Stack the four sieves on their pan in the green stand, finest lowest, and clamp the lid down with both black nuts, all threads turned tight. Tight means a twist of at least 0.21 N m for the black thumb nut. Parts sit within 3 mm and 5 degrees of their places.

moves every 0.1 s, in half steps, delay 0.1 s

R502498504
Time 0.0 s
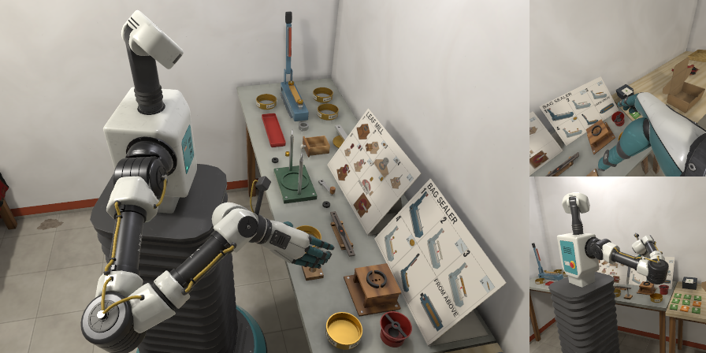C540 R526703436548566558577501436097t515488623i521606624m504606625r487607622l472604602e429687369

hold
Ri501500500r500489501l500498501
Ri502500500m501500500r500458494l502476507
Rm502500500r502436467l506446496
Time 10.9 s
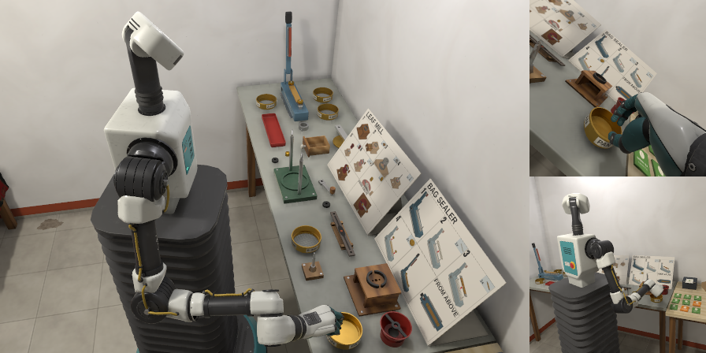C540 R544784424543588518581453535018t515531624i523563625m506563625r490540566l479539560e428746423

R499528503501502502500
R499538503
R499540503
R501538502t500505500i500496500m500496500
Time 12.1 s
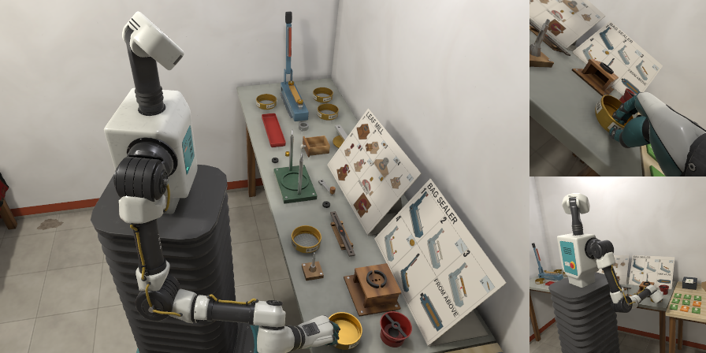C540 R544796424543589518582454534003t515538625i524556626m506555626r490540566l479539560e430747425

R501484502t501514494i498493496m500494496r500500497l501500497
R501464502t502515494
R499442503i499492498m499493497r500500497l501501497
R489420505m499492496r500500497
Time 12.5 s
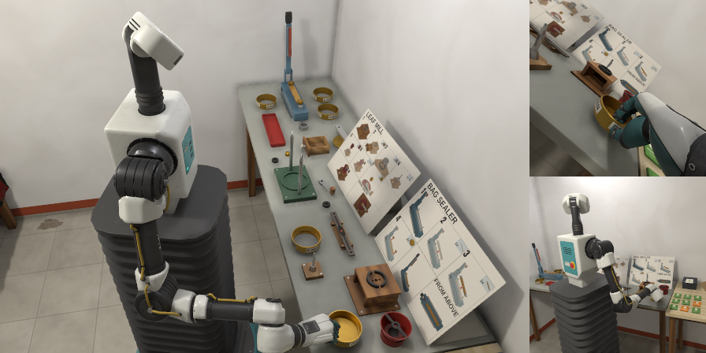C540 R544791424542589518582454534001t515540623i523556625m507556625r490540563l479539556e428747425

R472404506i499492497l500500498
R453398507r500500497l500500498
R441396510
R440406513i498494498r500501497l500501498
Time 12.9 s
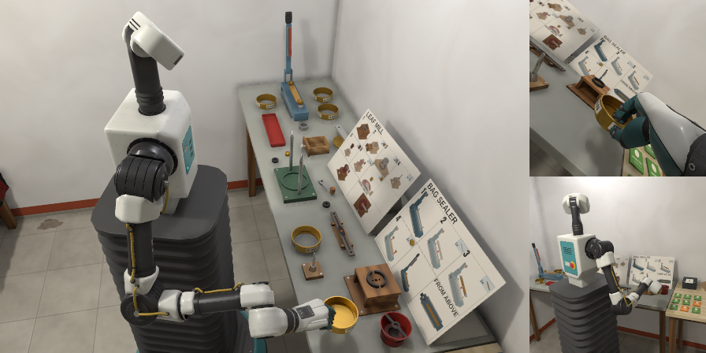C540 R536772425543589517582454534001t515539624i524555625m506555625r490540559l479540554e418744418

R446418512
R460440508
R474458505i498493497r499501499l500501498
R486476504
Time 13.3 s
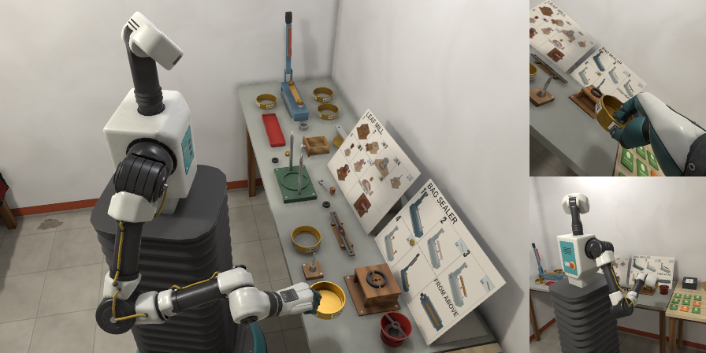C540 R527760426543589518582454534001t515540624i523555625m506555625r490541557l478541552e409738410

hold
Rr500501499
hold
hold
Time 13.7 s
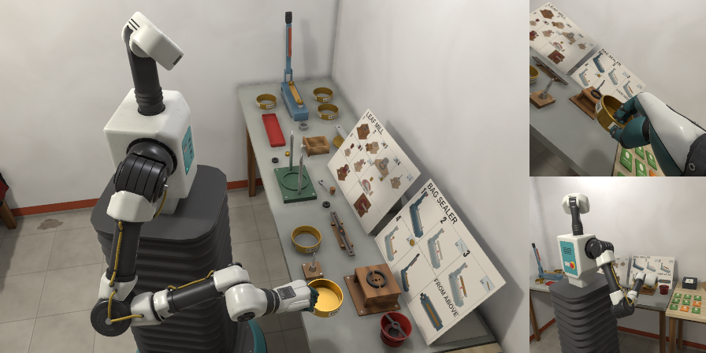C540 R527758426543589518582454534001t515540624i523555625m506555625r490542556l478541551e408737408

hold
hold
hold
R503498503
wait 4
B499502500
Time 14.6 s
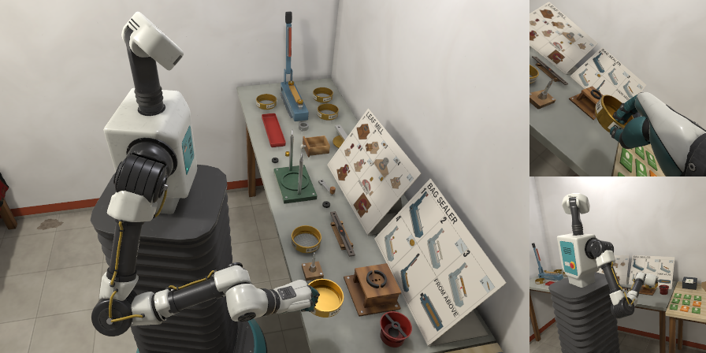C540 R527759427543589518582454534001t515540624i523555625m506555625r490542556l478541551e409737409

B498506500
B497511501
B495516502
B493520502
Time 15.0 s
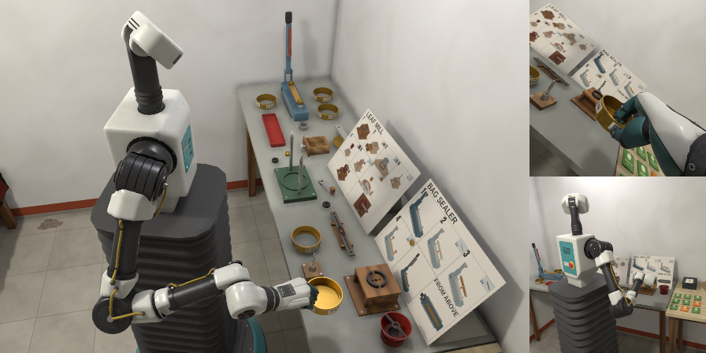C540 R527759431542589518582454534000t515540624i523555625m506555625r490542556l478541551e408737413

B492524502
B491528502
B489533502
B488536503
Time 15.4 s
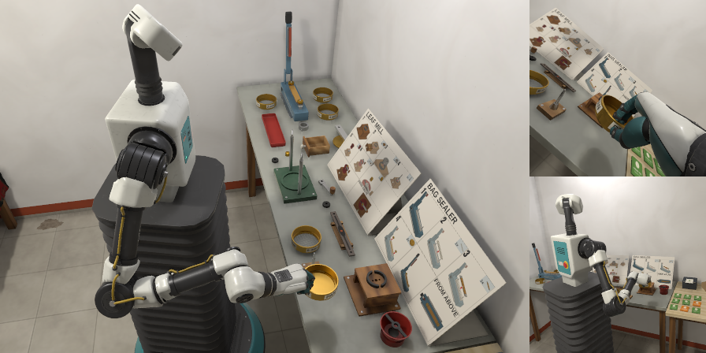C540 R525759443542589518582454534000t515540624i523555625m506555625r490542556l478541551e406737425

B487540503
B485544504
B484547504
B484549504
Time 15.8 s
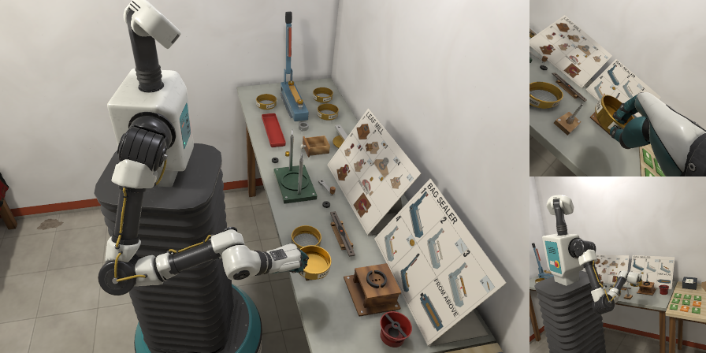C540 R521759463542589519581454535001t515540624i523555625m506555625r490542556l478541551e403737443

B483552504
B482554504
Rt501513496r500501499 B481557504
B481558505
